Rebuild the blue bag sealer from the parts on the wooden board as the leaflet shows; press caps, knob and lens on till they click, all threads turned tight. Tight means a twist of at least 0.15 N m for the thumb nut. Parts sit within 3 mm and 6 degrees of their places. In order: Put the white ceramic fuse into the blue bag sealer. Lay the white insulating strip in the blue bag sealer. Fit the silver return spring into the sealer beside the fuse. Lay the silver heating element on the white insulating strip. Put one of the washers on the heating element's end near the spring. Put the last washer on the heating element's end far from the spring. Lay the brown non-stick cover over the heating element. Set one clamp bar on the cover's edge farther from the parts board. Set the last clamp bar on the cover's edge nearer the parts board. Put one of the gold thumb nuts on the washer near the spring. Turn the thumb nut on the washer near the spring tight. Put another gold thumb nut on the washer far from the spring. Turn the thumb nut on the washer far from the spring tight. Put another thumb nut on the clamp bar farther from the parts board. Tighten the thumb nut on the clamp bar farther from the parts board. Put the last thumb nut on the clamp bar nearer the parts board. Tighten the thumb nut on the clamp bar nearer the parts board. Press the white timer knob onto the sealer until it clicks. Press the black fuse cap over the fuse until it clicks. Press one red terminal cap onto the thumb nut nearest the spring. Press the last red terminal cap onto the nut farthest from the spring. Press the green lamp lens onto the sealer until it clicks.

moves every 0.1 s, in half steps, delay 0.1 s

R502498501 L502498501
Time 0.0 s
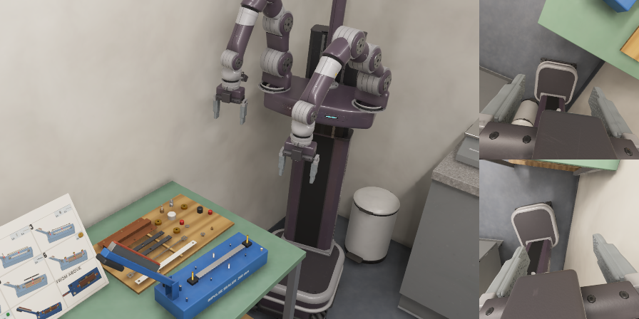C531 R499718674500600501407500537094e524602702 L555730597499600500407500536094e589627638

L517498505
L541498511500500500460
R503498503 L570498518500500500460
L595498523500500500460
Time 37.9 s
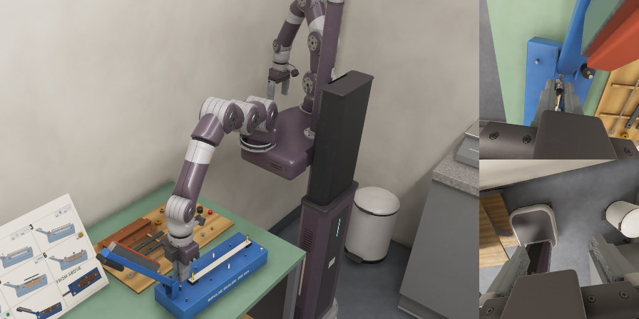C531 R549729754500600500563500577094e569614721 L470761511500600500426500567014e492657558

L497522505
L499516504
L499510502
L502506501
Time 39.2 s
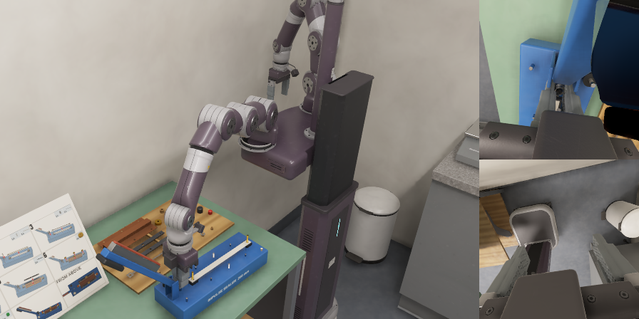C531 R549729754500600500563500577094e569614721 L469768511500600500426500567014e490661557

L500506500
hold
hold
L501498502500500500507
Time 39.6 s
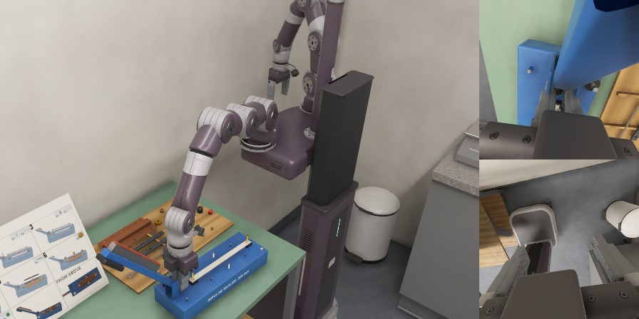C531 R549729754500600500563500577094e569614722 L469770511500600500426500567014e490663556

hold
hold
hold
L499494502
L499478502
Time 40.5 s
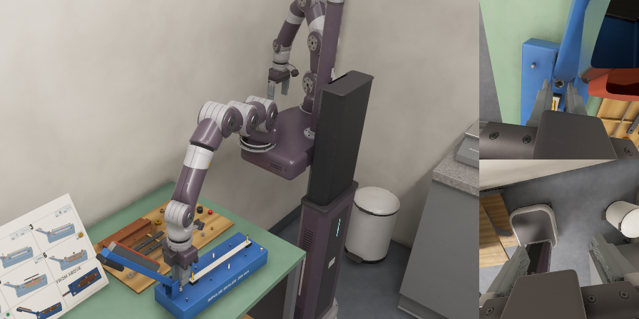C531 R549729754500600500563500577094e569614722 L469764511500600500426500567021e491659557

L495480544500500500497
L488502571500498500500
L485518591501496498497
L483526603
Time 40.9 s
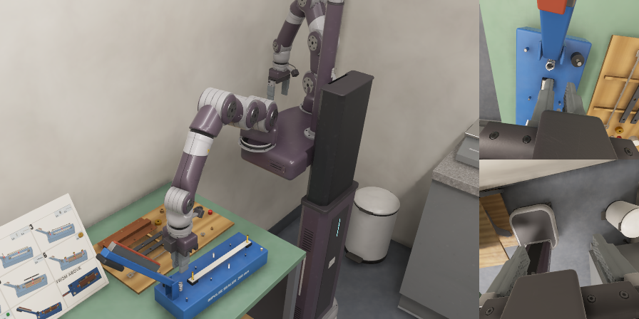C531 R549729754500600500563500577094e569614721 L467760522500600499425500566015e488649563

L485528606500498500500
L485528604501496502500
L485530604502496501500
L483530603
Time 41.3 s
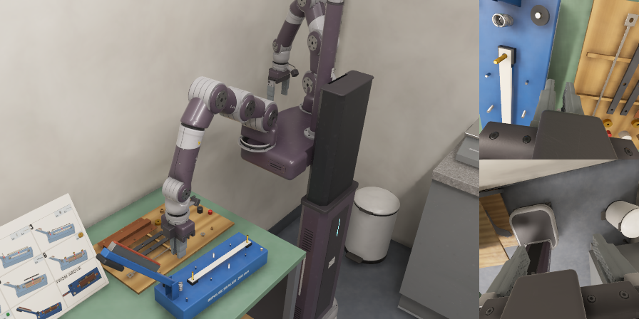C531 R549729754501600500563500577094e569614721 L464765541500600499424500565015e483646568

L483528603500498500500
L486526602502496501500
L486526593
L489520574499498502500
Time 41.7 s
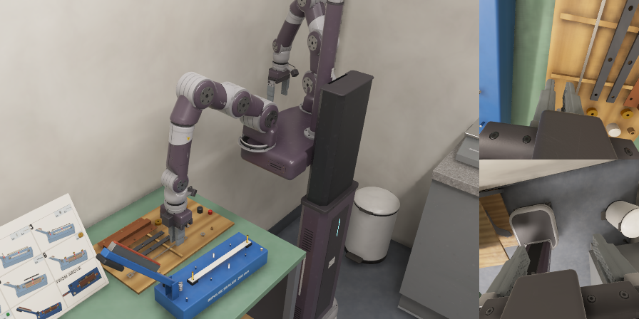C531 R549729754501600500563500577094e569614721 L461772562500600500422501563015e474647576

L493514552499498502500
L497506526
hold
hold
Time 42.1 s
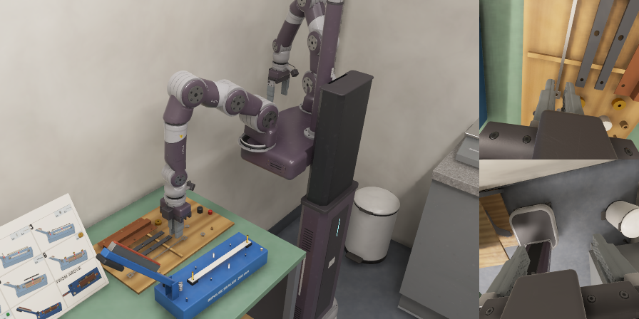C531 R549729754501600500563500577094e569614721 L459775573500600499421500562015e468649581

L502498501
hold
hold
hold
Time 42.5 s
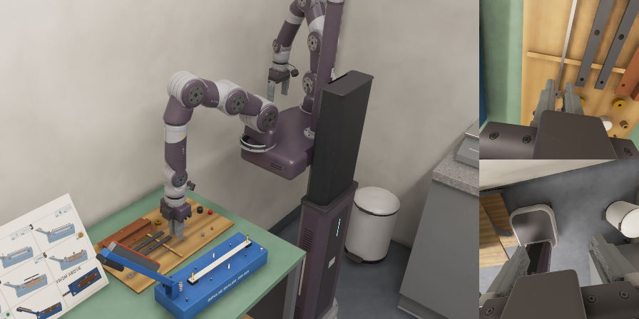C531 R549729754500600500563500577094e569614721 L459775573500600500422500562015e468649581

hold
hold
L499514496
L496528493
L495536495
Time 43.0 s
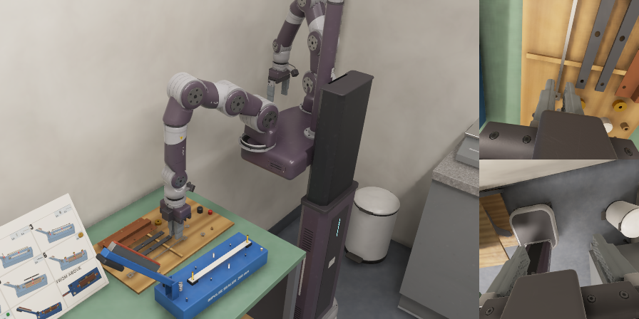C531 R549729754500600499563500577094e569614721 L458777573500600500422500562015e468650581

L497534497
L500526500500500500500
L502516501
L502508501
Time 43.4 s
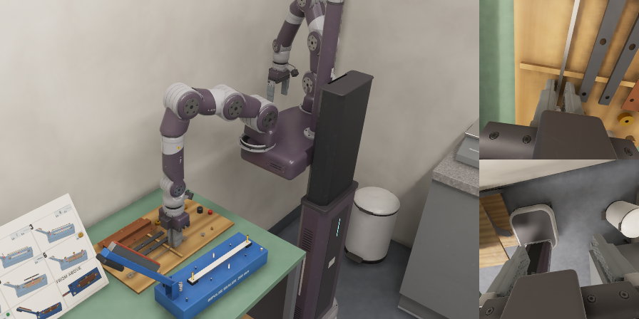C531 R549729754500600500563500577094e569614721 L458784572500600500422500562015e465658578

hold
L502498501
L502496501500500500497
hold
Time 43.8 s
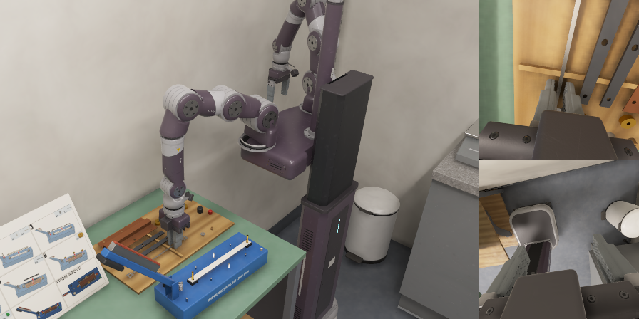C531 R549729754500600500563500577094e569614721 L458785572500600500422500562015e465658578

L502498501500500500497
hold
L502498501500500500497
hold
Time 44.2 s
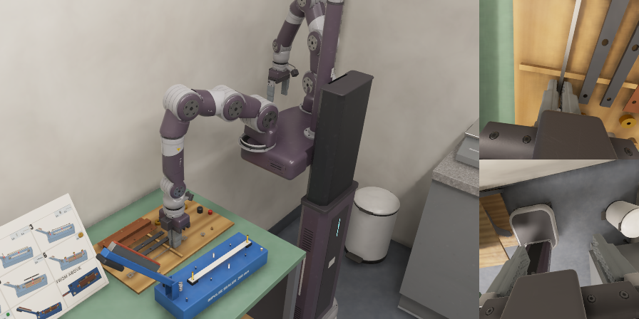C531 R549729754500600500563500577094e569614721 L458785572500600500422500562004e465658578

hold
hold
L508482500
L518464496
L542452488500502500500
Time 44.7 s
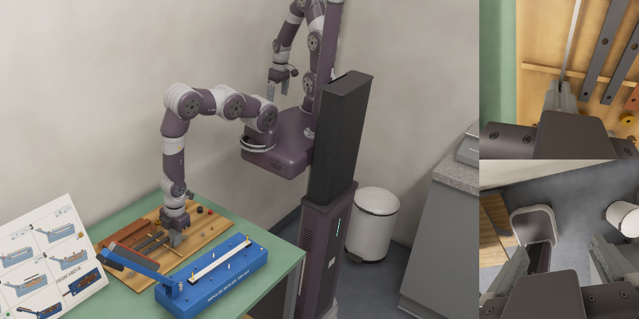C531 R549729754501600500563500577094e569614721 L458783572500600500422500562004e466657578

L569452481500504500500
Re499500502 L587452477500506500500e572454477
L591452474500506500500
L591452474500504500500
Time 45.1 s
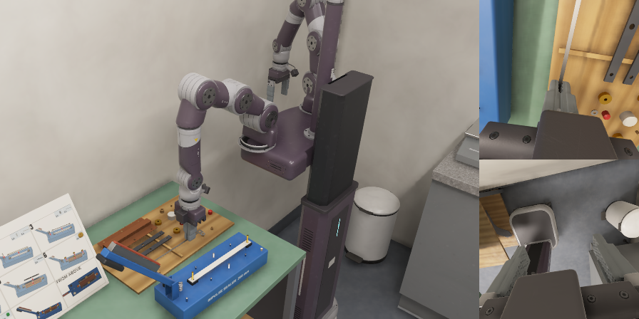C531 R549729754501600500563500577094e569614722 L473773568499600500424500564004e476647575

L592452472501504498500
L594456471
L595460469501502498500
L592466466
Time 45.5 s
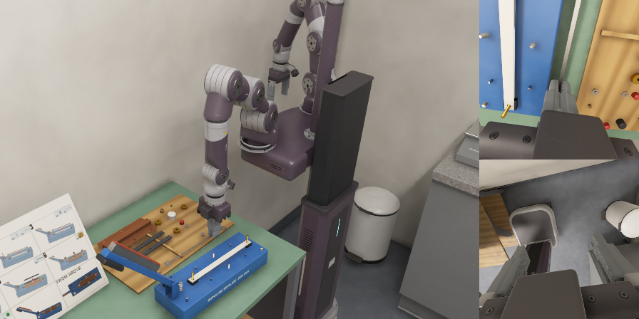C531 R549729754501600500563500577094e569614721 L493764562499600500425500566004e494638571

L579474465
L560488468
L538500473500502500500
L519504484
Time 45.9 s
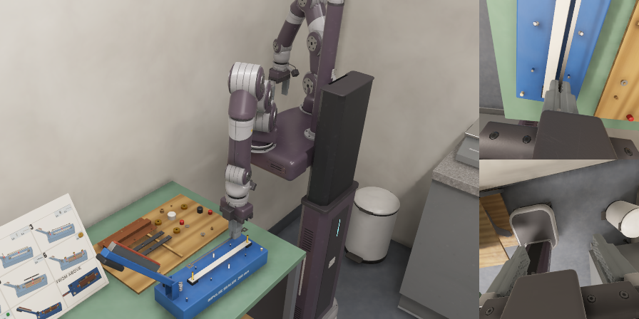C531 R550729754500600499563500577094e569614722 L508761557500600500425500567004e509634567

L506498491
hold
hold
L501502498
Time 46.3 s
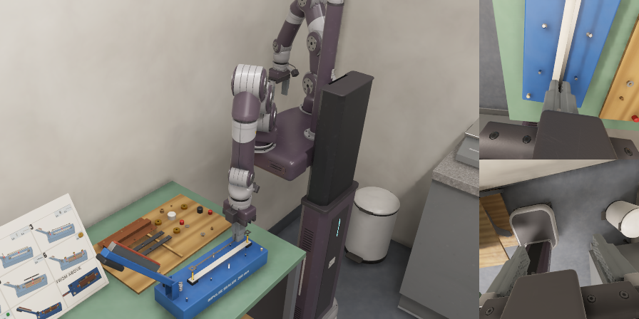C531 R549729754500600500563500577094e569614721 L509762555500600500426501567004e511635566

L501506498
L501508496
L501508496
L502508499
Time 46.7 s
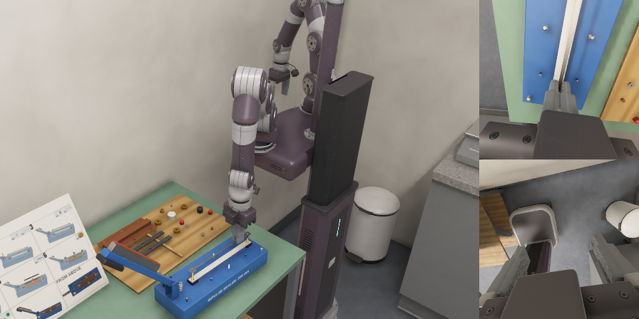C531 R549729754500600500563500577094e569614721 L509763554500600500426500567004e511636565

L501506502500498500500
L501504502500496500500
L500504500500496500500
L500502500500500500500
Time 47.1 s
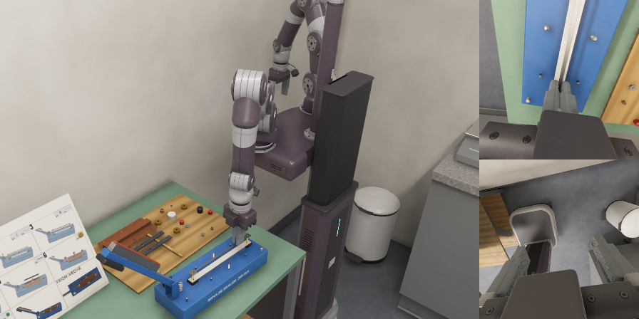C531 R550729754500600500563500577094e569614721 L510764554500600500425500566004e511638564

L498502501500504500500
hold
L498502501500504500500
L500500500
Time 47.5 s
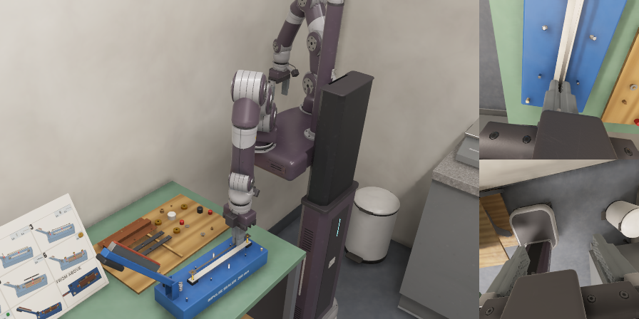C531 R550729754500600500563500577094e569614722 L509765554500600500426500567004e511638563

L500500500499498502500
L500500500
hold
hold
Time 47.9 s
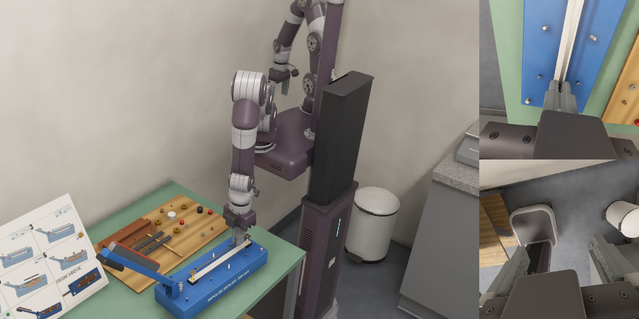C531 R550729754500600500563500577094e569614721 L509765554500600500426500567004e511638563

L500510500500500500500
L500522500
L500526500
L500522500
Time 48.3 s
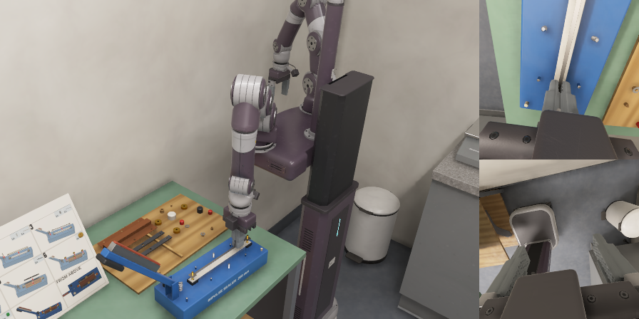C531 R550729754500600499563500577094e569614722 L509769554500600501426500567004e511642561

L500512500
hold
hold
hold
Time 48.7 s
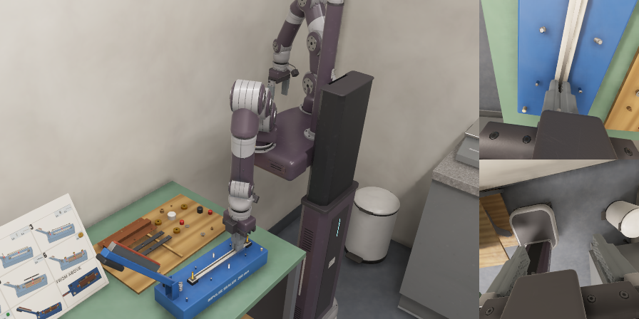C531 R549729754500600500563500577094e569614721 L509771554500600500426500567004e510644560

L500498500498500499509
hold
hold
hold
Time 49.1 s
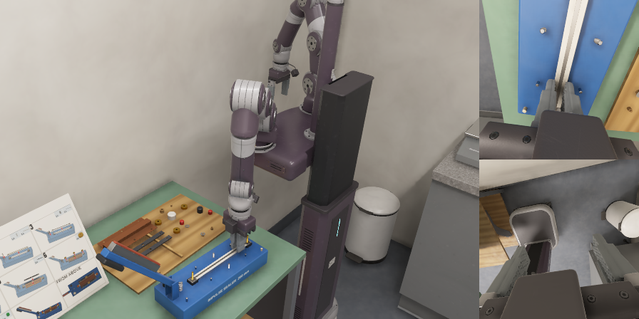C531 R549729754500600500563500577094e569614721 L509771554500600500426500567013e510643560

L498492506
L493476511
L481472524
L464480544
Re499500502 L446494563500500500510e444494531
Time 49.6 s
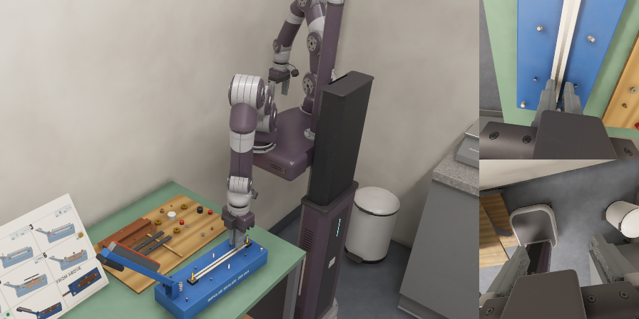C531 R550729754500600500563500577094e569614721 L508767556500600499426500567013e509640563

L438510571
L433520574
L434526572502500501500
L436528570
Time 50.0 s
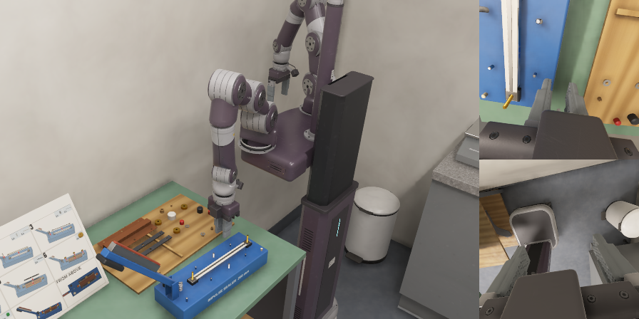C531 R549729754500600500563500577094e569614722 L493769571501600499426501567023e489643570

L439528569
L449522559
L464516544
L480510528
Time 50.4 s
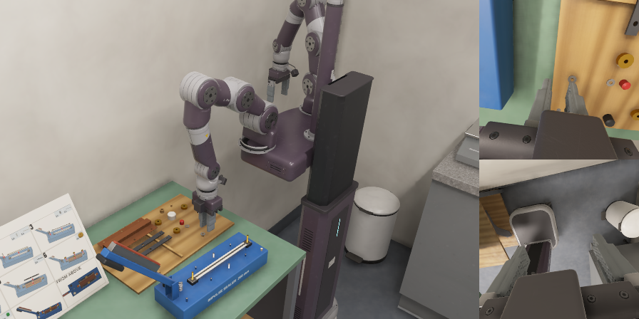C531 R549729754500600500563500577094e569614722 L482774583501600499426501567023e476647577

L492504514
L499500504
hold
hold
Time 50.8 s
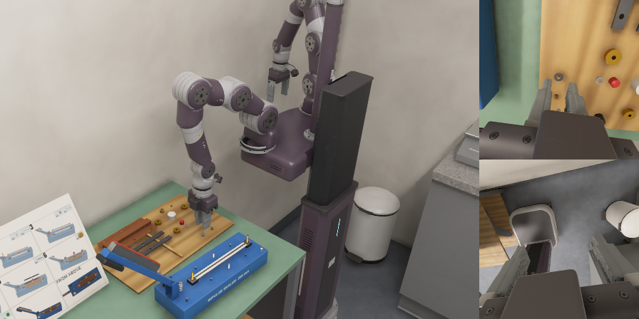C531 R549729754500600500563500577094e569614722 L479776587500600500426500567023e472649580

hold
L502514501
L502530501
L502536501
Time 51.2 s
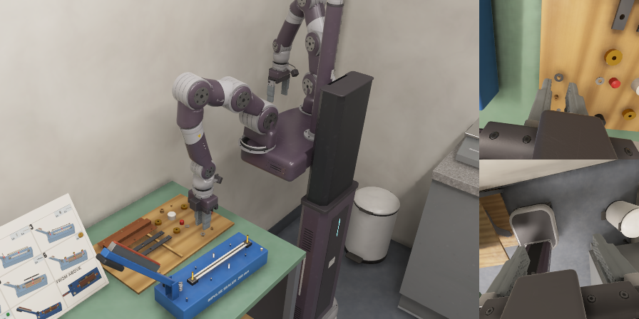C531 R549729754500600499563500577094e569614722 L480777587500600500426500567023e471650579

L500532500
L502524501
L502518501
hold
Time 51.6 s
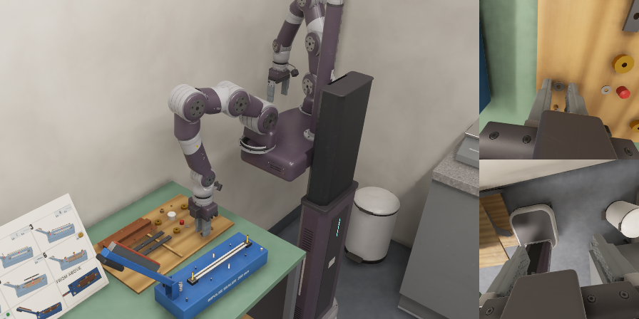C531 R549729754500600500563500577094e569614722 L480784587500600500426500567023e469658577

hold
hold
L502498501500500500497
hold
